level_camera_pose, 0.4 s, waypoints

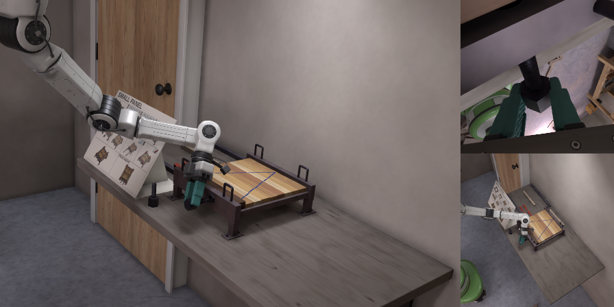R -54 753 1560, -14 79 -59, 55 -43 -71, 31. Base. Camera 842, 3 35 94, 100 -8 0
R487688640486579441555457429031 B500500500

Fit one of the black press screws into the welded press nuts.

R488688641487580441555457429000
